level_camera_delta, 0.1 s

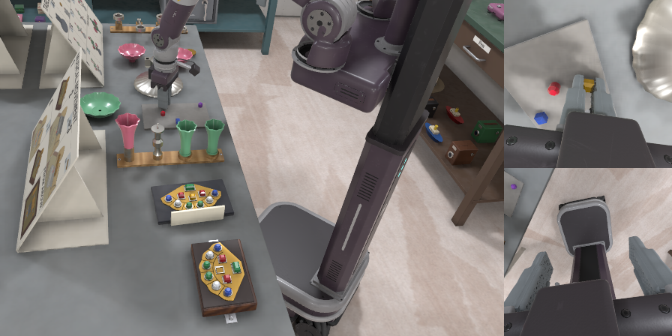R 132 573 1422, 0 100 0, 53 0 85, 94. L -154 879 1263, 0 100 0, 27 0 96, 12. Base. Camera 906, 9 66 75, 99 -13 0

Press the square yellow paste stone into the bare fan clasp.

R500500500500500500500 L499468499500500500488 B500500500
